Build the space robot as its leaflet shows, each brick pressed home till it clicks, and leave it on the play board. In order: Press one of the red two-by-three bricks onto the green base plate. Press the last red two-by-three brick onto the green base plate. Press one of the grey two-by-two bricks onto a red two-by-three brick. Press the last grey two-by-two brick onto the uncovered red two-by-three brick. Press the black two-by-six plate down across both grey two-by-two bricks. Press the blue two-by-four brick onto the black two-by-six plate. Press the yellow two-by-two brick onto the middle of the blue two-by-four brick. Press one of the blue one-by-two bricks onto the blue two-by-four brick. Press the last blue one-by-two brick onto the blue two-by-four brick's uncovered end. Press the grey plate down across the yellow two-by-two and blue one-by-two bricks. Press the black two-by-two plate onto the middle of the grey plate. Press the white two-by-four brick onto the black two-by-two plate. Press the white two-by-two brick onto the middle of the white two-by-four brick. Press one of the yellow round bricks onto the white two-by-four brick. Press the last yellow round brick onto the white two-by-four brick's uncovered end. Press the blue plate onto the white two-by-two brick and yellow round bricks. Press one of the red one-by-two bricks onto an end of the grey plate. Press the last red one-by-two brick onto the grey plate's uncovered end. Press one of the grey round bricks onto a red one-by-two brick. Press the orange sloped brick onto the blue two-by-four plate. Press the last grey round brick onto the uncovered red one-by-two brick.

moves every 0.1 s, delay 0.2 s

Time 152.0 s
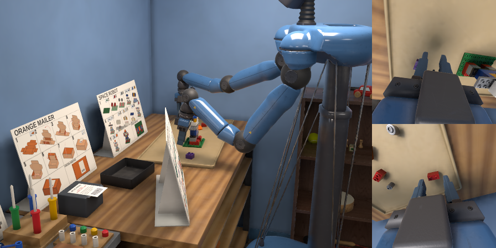C517 R497666852500600500412500548044e558609801 L493663712482598511520492598030e562646669

R501511500500498500500
R501520500500496500500
R501521500500497500500
R501516500
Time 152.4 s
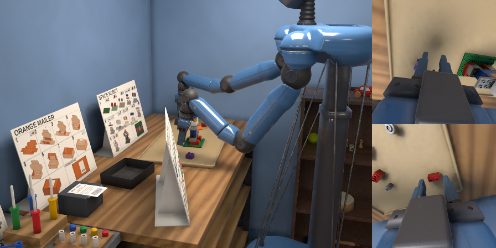C517 R497671852501600500411501545044e558610801 L493663712482598511520492598030e562646668

R501509500
hold
hold
R500500500500500501460
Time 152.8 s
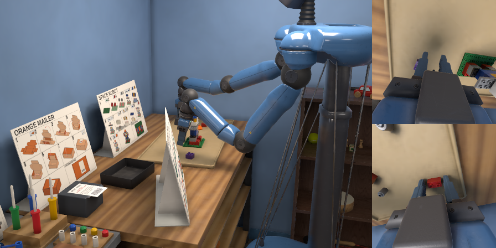C517 R497676852500600500410500544044e558609801 L493663712482598511520492598030e562646669

R500500500500500500460
R500500500500500500460
hold
hold
